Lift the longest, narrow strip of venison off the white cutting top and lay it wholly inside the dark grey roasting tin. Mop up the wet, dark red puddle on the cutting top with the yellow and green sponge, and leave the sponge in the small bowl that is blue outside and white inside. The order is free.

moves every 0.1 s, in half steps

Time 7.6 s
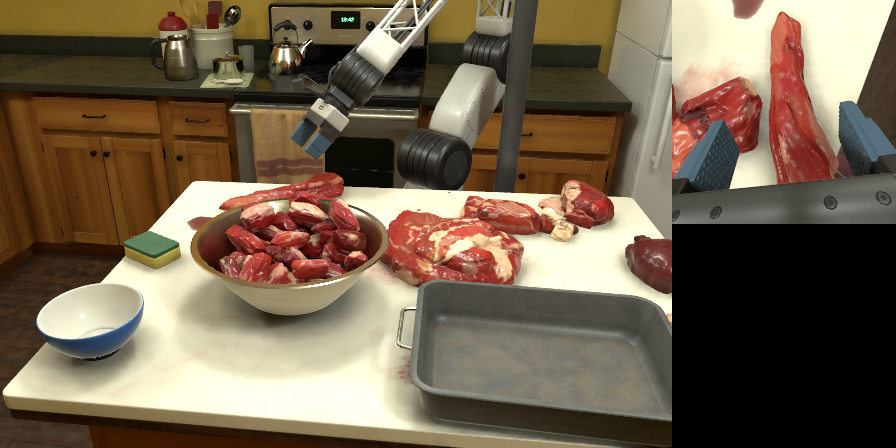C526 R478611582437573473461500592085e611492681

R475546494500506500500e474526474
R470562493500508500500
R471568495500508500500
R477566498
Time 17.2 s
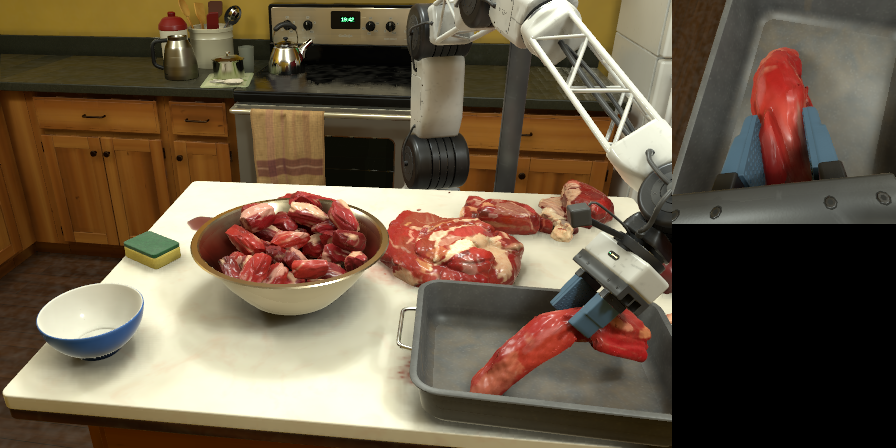C526 R575616415434573485478500598034e578526568

R501566502e505526485
R501560502
R501552502
R502546499
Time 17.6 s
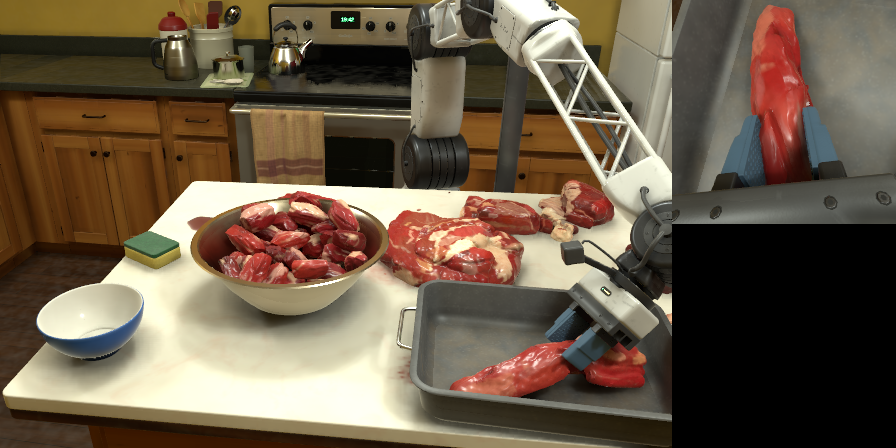C526 R575627416433573485479500598034e579531565

R502536499
R500530500
R500518500
R500508500
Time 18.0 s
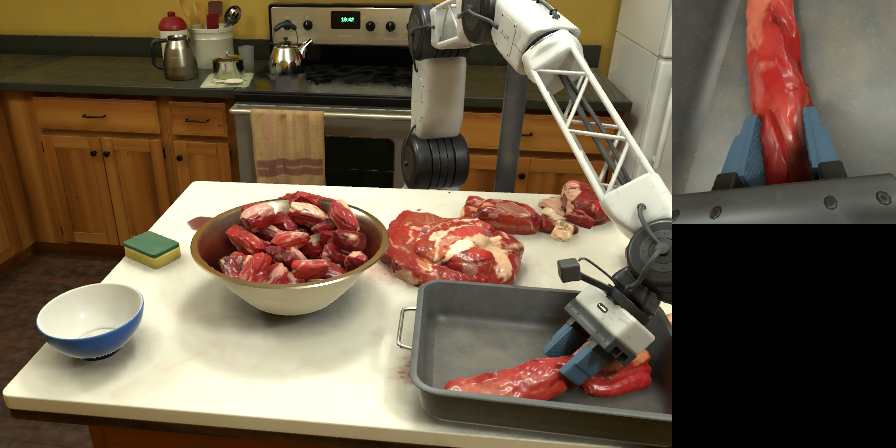C526 R575634415434573485479500598034e579533563

hold
hold
R501502502500500500540
R500502500500500500540
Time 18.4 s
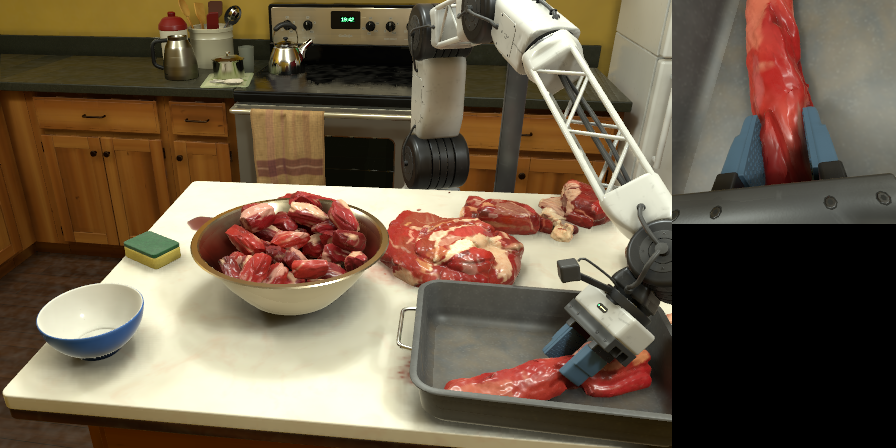C526 R575634415434574485479500598034e579533563

R500502500501500502540
R500502500501500502540
R500500500500500500540
R500498500500500500533
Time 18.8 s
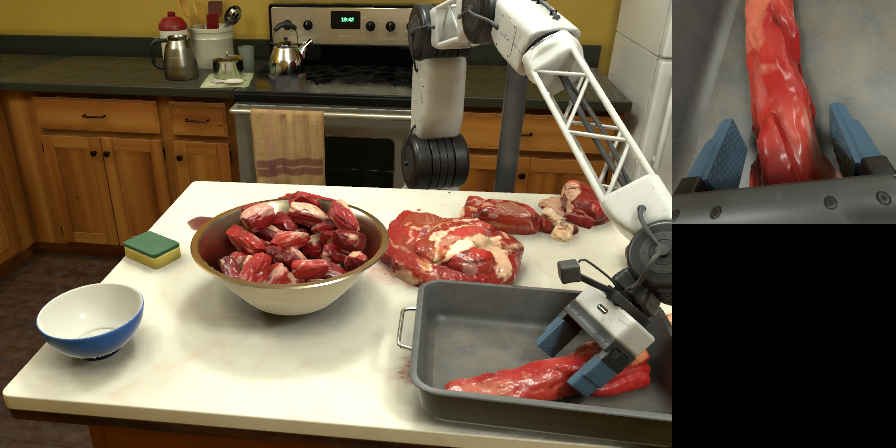C526 R575634415434573486479500598074e579533563

hold
hold
hold
hold
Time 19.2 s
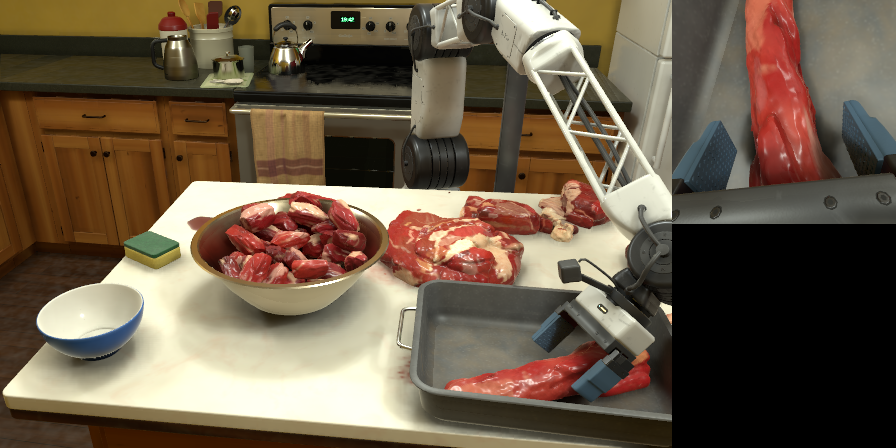C526 R575634415433573486479500598094e579533562

hold
hold
R503492501
R503476501
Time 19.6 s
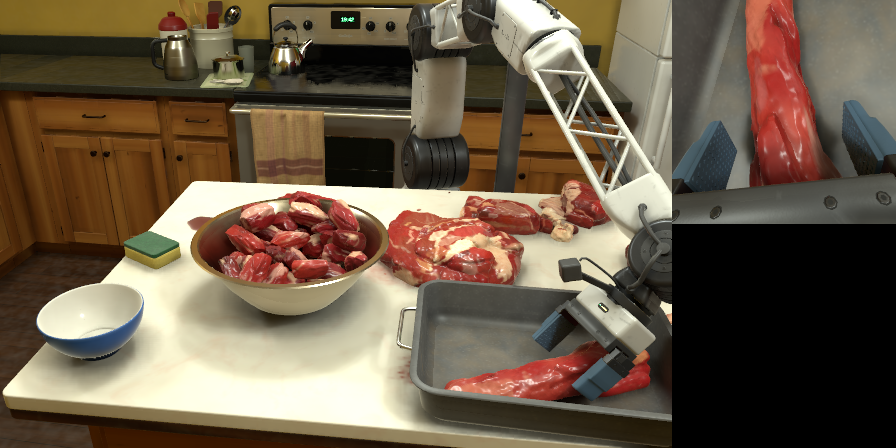C526 R575633416433573486479500598094e579533563

R506450501
R508426502e498478523
R511404503e499472529
R509394504e497466530
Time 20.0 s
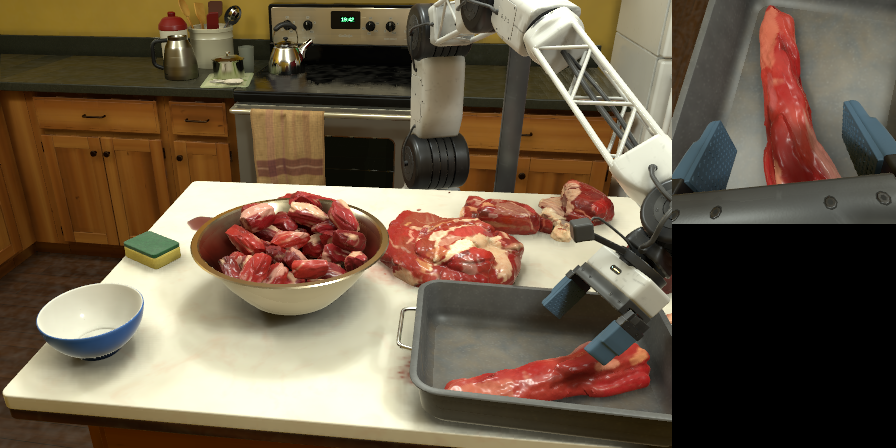C526 R577617416433573486479500598094e579529567

R497388511e492462533
R479394520500504500500e487462539
R455412533500506500500
R431434544499508498500
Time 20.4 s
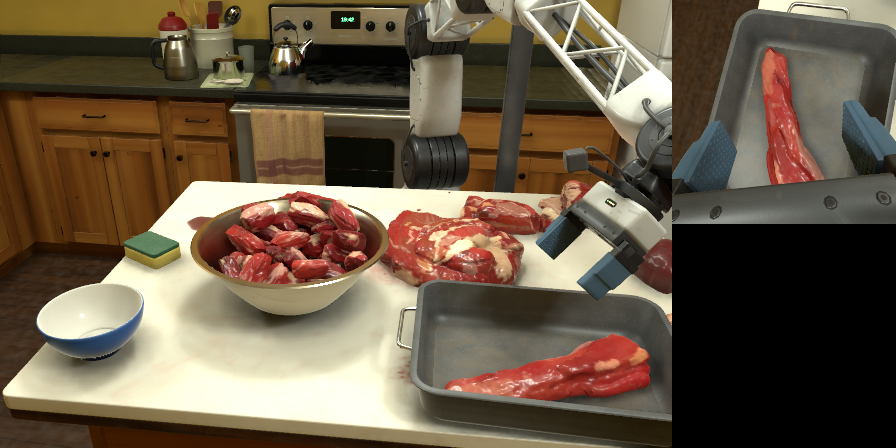C526 R571596421433573487481500598094e576521575

R411460551501510497500
R402482554502510499500
R399496556502510499500e467488549
R399500556500510500500e470492550
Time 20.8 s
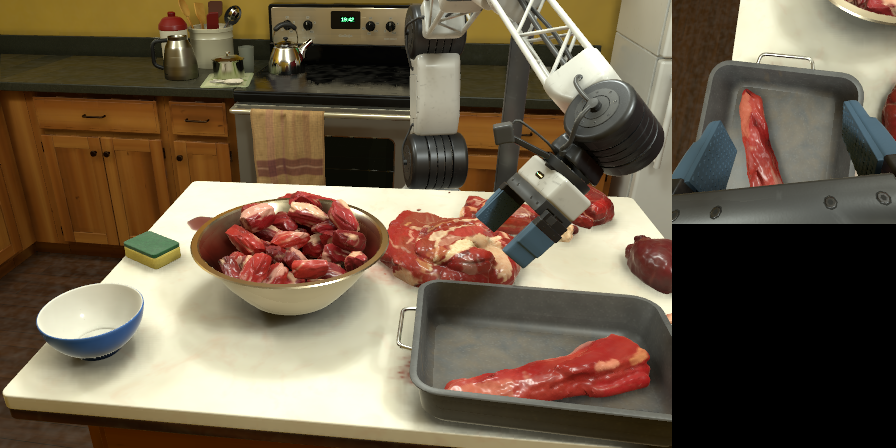C526 R550593432434574492488500599094e569516586

R396500556499512498500e470492547
R396500556501512497500e473490543
R397498555502510499500
R399500556502510499500
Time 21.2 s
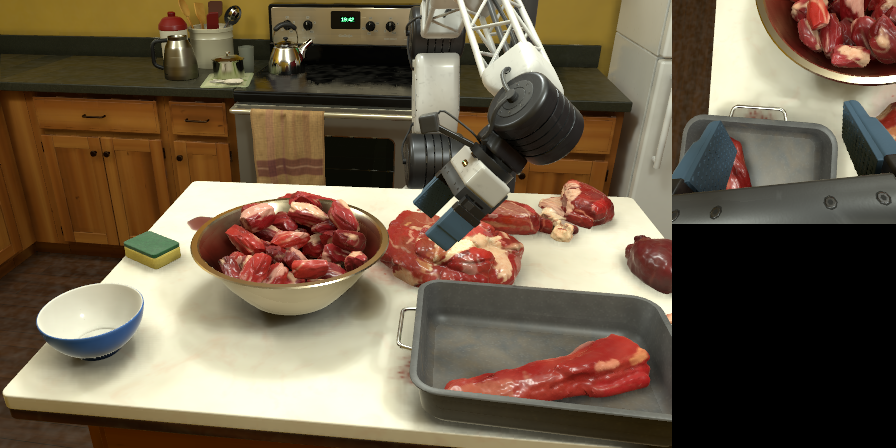C526 R529593444434575497496500600094e563514595

R399502556500510500500
R397500555499510498500
R397500555501510497500e482498535
R397500555502512499500e482502532
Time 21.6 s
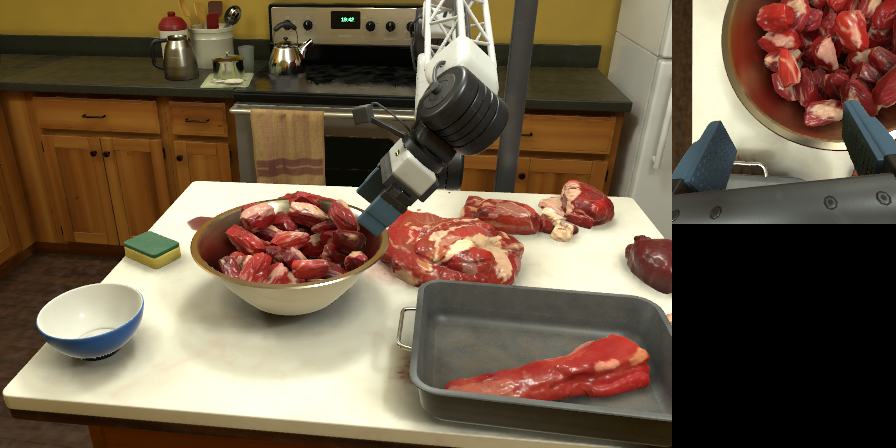C526 R507593455435576502503500600094e559512603

R399500556500512500500
R399498556500510500500
R399500556499510498500
R397500555499510498500
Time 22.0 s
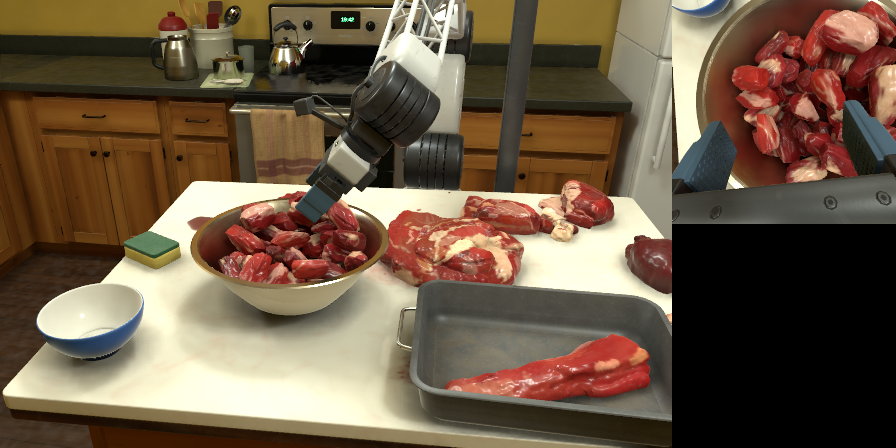C526 R486593467436577506511501599094e556511609

R397500555502510499500e485502517
R397500555502510499500e483504515
R397498555499512498500e484502512
R399500556499510498500e483500511
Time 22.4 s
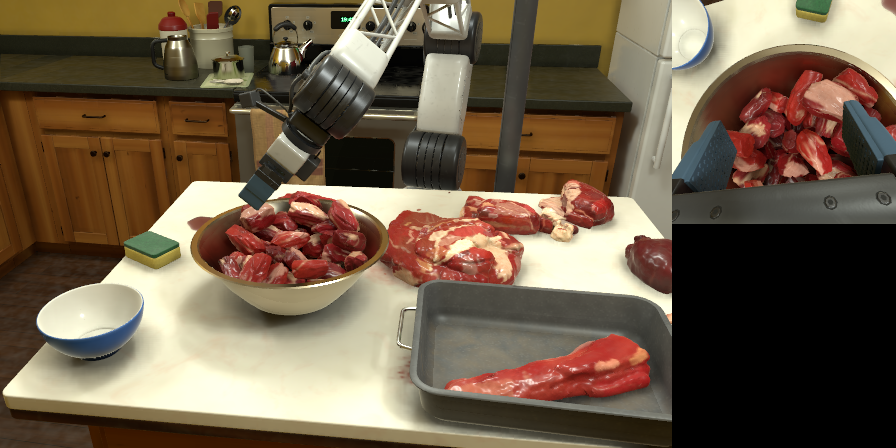C526 R467593477438578511517500599094e552511612

R399500556500510500500e481500507
R399500556500510500500e480500503
R397500555500510500500e478500499
R397500555500510500500e476502499
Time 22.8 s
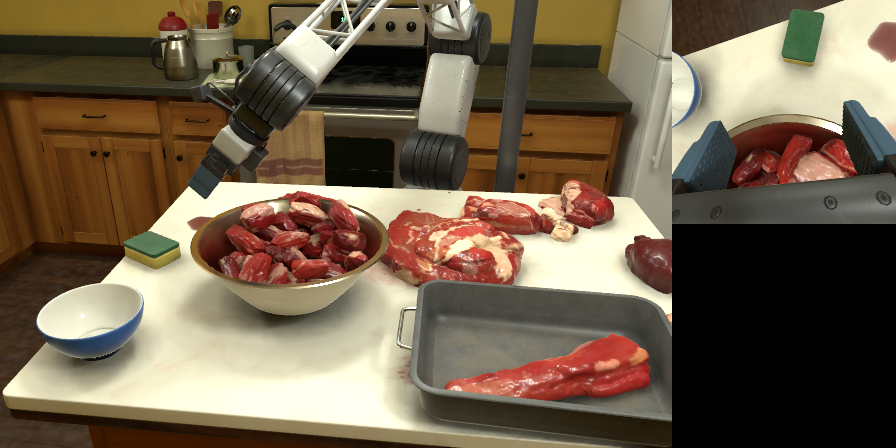C526 R446593488439578515524500597094e548511613

R400502555499510498500e473502495
R400508555499510498500e472504494
R401520553500510500500e468508490
R406538549500510500500e464514485
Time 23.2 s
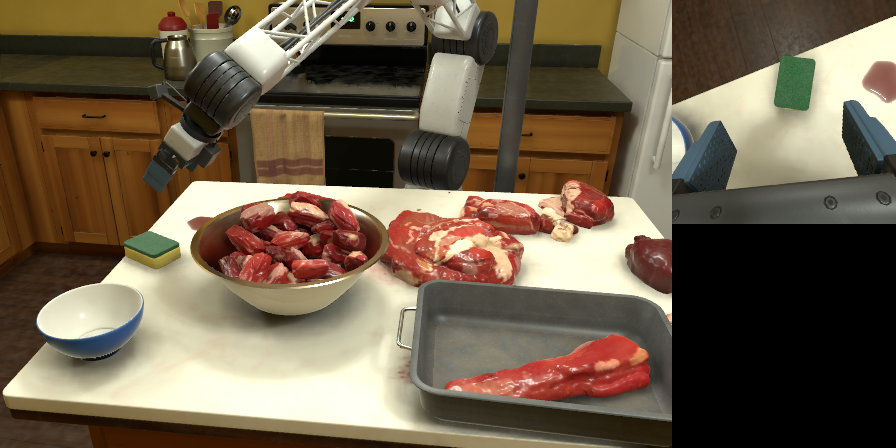C526 R422596501442579520532500595094e542511612

R419554544500508500500
R437570535500506500500
R457568525500504500500
R474556514
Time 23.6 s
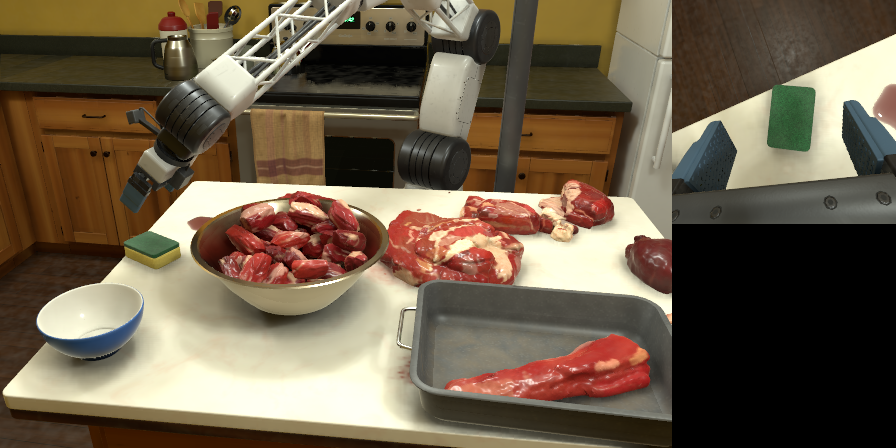C526 R410609508443579522536500593094e535515608

R488532507500502500500
R497514502
hold
hold
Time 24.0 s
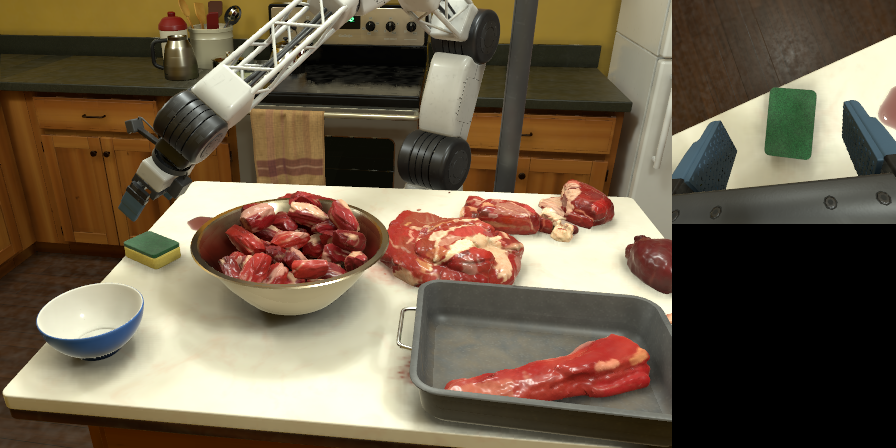C526 R409612508443579522537500593094e534516607

hold
R498512501499500498500
R494526501500500496500
R490546504499500494500e487516491
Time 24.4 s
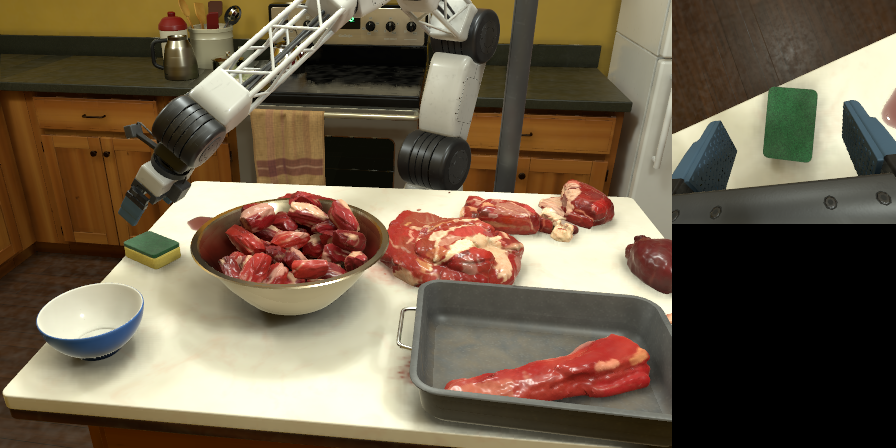C526 R408616508445580522537500593094e533517606

R490558504499500494500
R493564504497500495500
R494560501498498497500
R496550500
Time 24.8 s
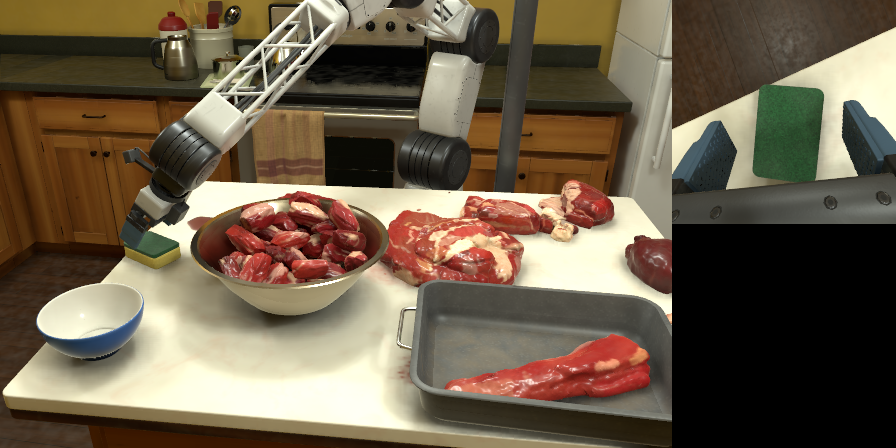C526 R407628509447582520536500593094e529520604

R498546501499500498500
R500540500
R500534500
R500518500
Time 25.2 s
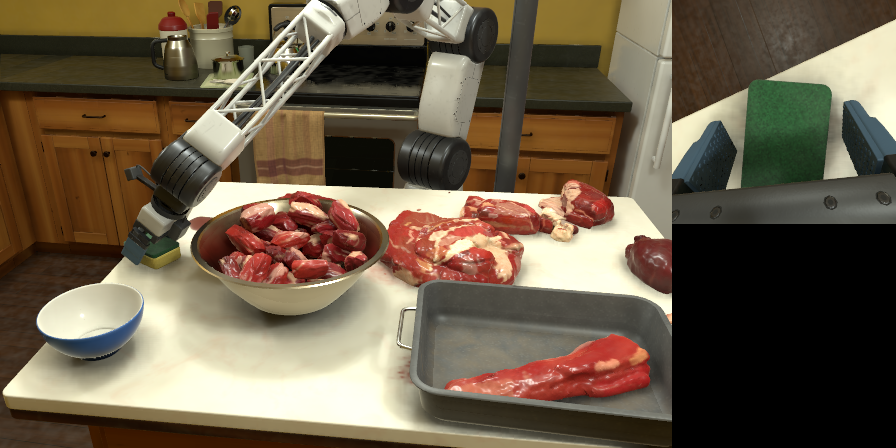C526 R407635509448583520536500593094e527523601

hold
hold
R500500500
hold
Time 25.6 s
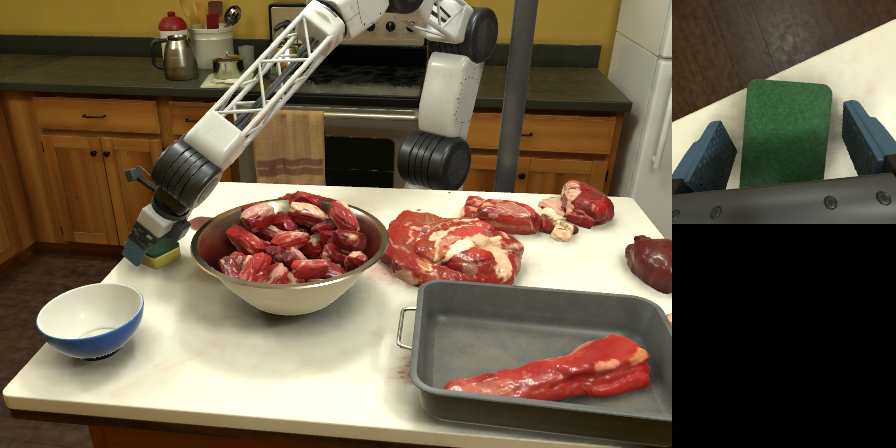C526 R407636509448583520536500593094e527523601

R500500500500500500460
R500500500500500500460
R500500500500500500460
hold
